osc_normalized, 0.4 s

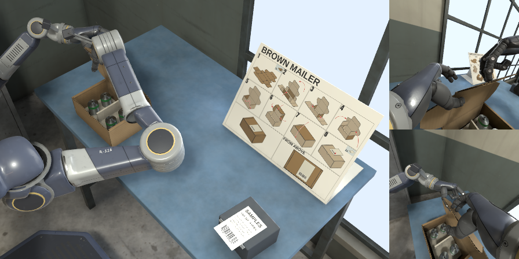R 447 88 1053, -16 39 -91, 74 65 15, 47, tips 15 16 124, 24 79 125, 7 77 125, -10 40 66, -22 39 60. L 526 151 998, 12 -84 -53, -91 12 -40, 51, tips 18 -11 124, 24 -77 125, 6 -77 126, -10 -40 66, -21 -39 60. Base. Camera -9 -849 1864, 45 49 -75, 74 -67 0

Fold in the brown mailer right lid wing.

[-0.078, 0.003, -0.269, -0.043, -0.147, -0.035, 0.06, 0.000, 0.000, 0.000, -0.002, -0.006, 0.000, 0.000, 0.000, 0.000, 0.000, 0.000, 0.000, 0.000, 0.000, 0.000, -0.001, 0.023, -0.037, 0.000, 0.000, 0.000, 0.18, -0.012, -0.020, -0.002, 0.000, 0.000, 0.000, 0.000, 0.000, 0.000, 0.000, 0.000, 0.000, 0.000, 0.000, 0.000, 0.000, 0.000, 0.000]
